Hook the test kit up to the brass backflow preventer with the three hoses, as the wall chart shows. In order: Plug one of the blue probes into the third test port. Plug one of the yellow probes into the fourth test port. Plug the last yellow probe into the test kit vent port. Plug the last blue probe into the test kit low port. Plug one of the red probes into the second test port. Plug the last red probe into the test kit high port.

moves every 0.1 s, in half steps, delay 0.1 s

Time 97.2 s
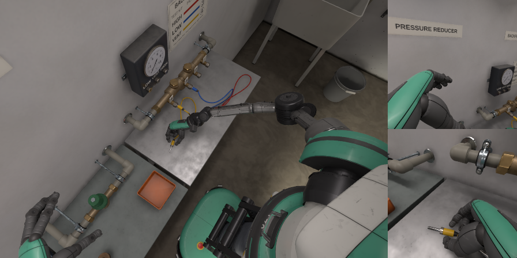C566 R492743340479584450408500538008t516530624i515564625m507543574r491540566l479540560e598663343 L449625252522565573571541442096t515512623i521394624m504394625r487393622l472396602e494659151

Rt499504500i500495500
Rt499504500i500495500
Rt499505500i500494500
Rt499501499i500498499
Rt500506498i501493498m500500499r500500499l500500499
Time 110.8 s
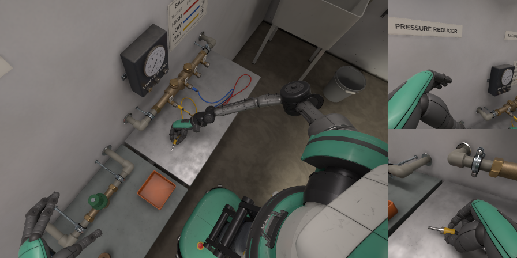C566 R496738339475584452411500546001t514537624i516560626m506545564r490543556l478542552e601653349 L449625252522565573571541442096t515512623i521394624m504394625r487393622l472396602e495659151

R504494490500522500500
R503492495500526500500
R504494500502524501500
R503494502502520501500t502512496
R502496501500512500500t503512496
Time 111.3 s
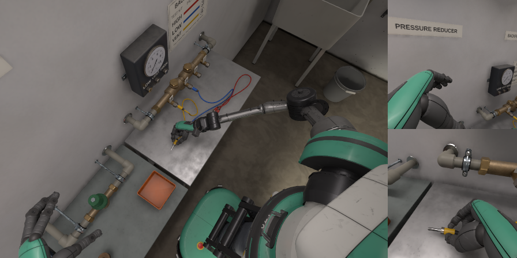C566 R497737338466584458422500563001t514537624i516560626m506545563r490543556l478541551e609661344 L449625252522565573571541442096t515512623i521394624m504394625r487393622l472396602e494659151

R500498500500506500500
Rt502512496
hold
hold
R502490501
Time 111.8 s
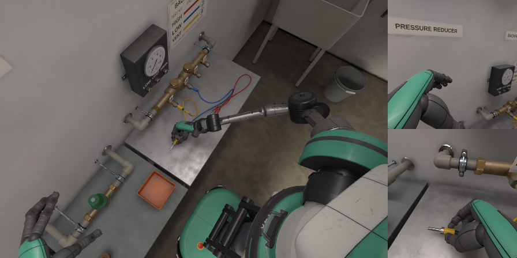C566 R496737338465584459424500565001t514537624i516560626m506545563r490543556l478541551e610662343 L449625252522565573571541442096t515512623i521394624m504394625r487393622l472396602e494659151

R502478501
R501458503500504500500
R502444504498508499500
R503432507494516498500
R505428508492522497500
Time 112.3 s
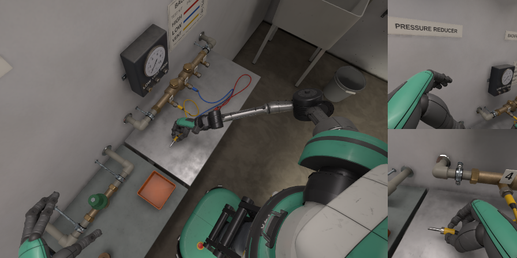C566 R497725339463584459428502570000t514537624i516560626m506545563r490543556l478541551e614658345 L449625252522565573571541442096t515512623i521394624m504394625r487393622l472396602e494659151

R505430510492530497500
R507434512490534496500t503514495i502485494e513484506
R507440514489536495500t503517494i502482493
R505440515490536496500t504519493i503480492
R506446516492538495500t504522491i504478491
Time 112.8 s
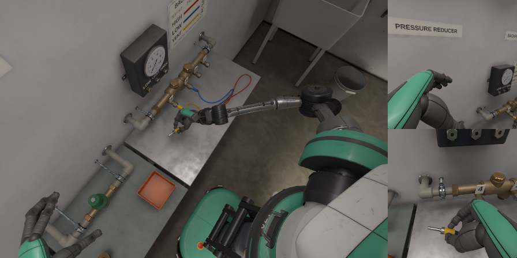C566 R498708342454581465453511587000t514537624i516559626m506545563r490543556l478541551e617655347 L449625252522565573571541442096t515512623i521394624m504394625r487393622l472396602e495659151

R508446517490538494500t504524490i504476490
R507448519489536495500t505525490i501475489
R506450520490536496500t504515493i497486492
R506452520490536496500t504491503i496507502m500499505r500498504l501499504
R504460519490532496500t506496504i499503503m500499511r500497510l501498509
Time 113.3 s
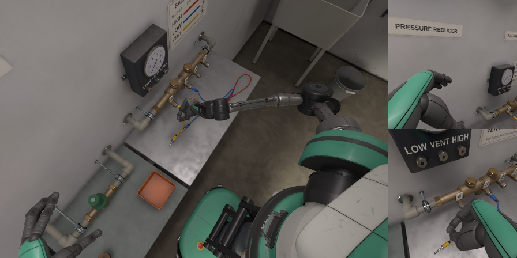C566 R500694348446580474485521597000t509546621i518551623m506545564r490543557l478541552e615654347 L449625252522565573571541442096t515512623i521394624m504394625r487393622l472396602e495659151

R502478508495518497500
R499494502i500497500l500499505
Rt502508498i501490497m500500501r500500501l500500501
R501500498t502512495i502486495m500500499r500500499l500500498
R500500496500496500500t501506497i501493497l500500499
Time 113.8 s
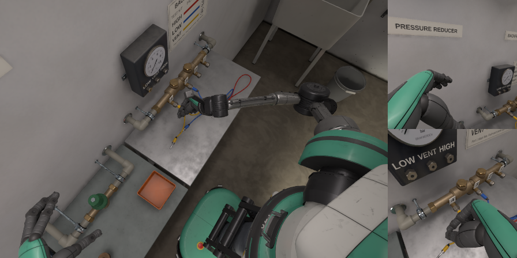C566 R501691349445580477493523597000t514542625i517552626m506544573r490540565l479539559e614654347 L449625252522565573571541442096t515512623i521394624m504394625r487393622l472396602e494659151

R499502494502492501500t501494499i500505499m500500501r500501500
R495506490504486500500t501486500i499514500r500500501l500500501
R493512486506480502500t501486500i499515500
R490520482508472503500i499510501
R491530480508468503500t500496500i499504500
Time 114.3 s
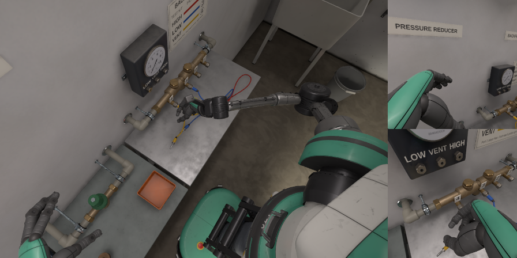C566 R499694346448581472478519596011t515528624i516565625m506544574r490540566l478539559e615654347 L449625252522565573571541442096t515512623i521394624m504394625r487393622l472396602e495659151

R490538482508466503500
R489546484508466503500
R490554486508466503500
R490558489510466504500
R493562493511466502500
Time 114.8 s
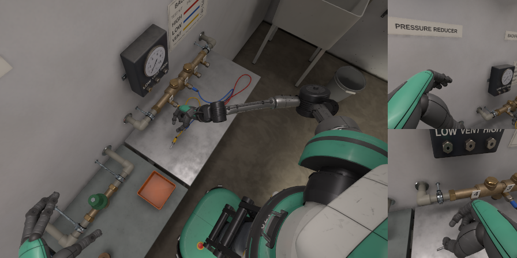C566 R496707342457583464449511585013t515527624i515566625m506544574r490540566l478539559e615656346 L449625252522565573571541442096t515512623i521394624m504394625r487393622l472396602e495659151

R493566496511466502500
R493568500508466503500
R494568501508468503500e480502501
R498568503508470503500e477502502
R500568504508472503500
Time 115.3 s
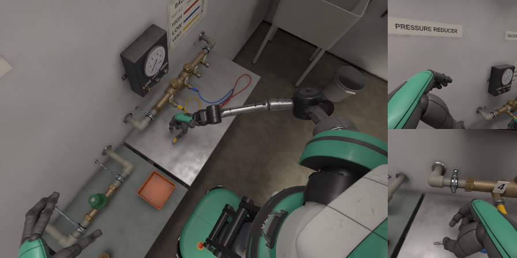C566 R495725341467585459426503567013t515527624i515566625m506544574r490540566l478539559e611658346 L449625252522565573571541442096t515512623i521394624m504394625r487393622l472396602e495659151

R501562506506478502500
R502552508504484500500
R501540506502490501500
R502528504502496501500
R502514504
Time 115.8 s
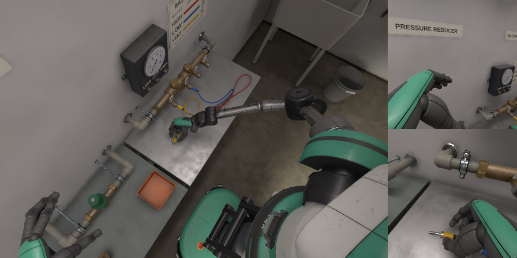C566 R495738343472586458417500556013t515527624i515566625m506544574r490540566l478539559e606660345 L449625252522565573571541442096t515512623i521394624m504394625r487393622l472396602e494659151

hold
hold
hold
R499500497500498500500
R497502498500496500500
R497506498501494498500
